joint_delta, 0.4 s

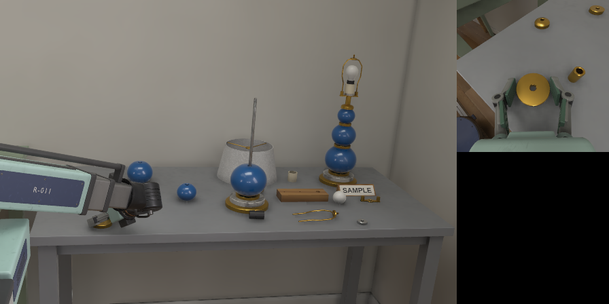R joints 48 70 50 52 59 -78 74, 550 -273 737, 65 53 -54, 64 -77 0, 61. Torso joints 560. Base. Camera -982 -290 1412, 93 -21 -29, -20 -98 7

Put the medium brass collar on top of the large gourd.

R504552496496491482534490
